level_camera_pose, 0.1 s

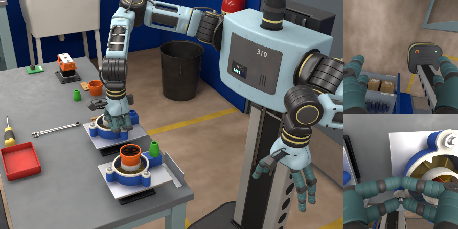R -149 741 1043, 1 100 0, -44 0 90, 0, tips 19 -6 108, 19 7 108, -19 10 108, -19 -10 108. L 281 637 690, 0 100 0, -64 0 77, 112, tips 19 66 131, 19 -66 131, -19 -66 131, -19 66 131. Base. Camera 1682, 2 54 84, 100 -3 0
R463685511501600500456500590000t500500500i500500500m500500500r500500500 L570659423500600500436500577112t500500500i500500500m500500500r500500500 B500500500

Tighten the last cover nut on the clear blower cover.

R463686511500600500455500589000i500499499m500498499r500502499
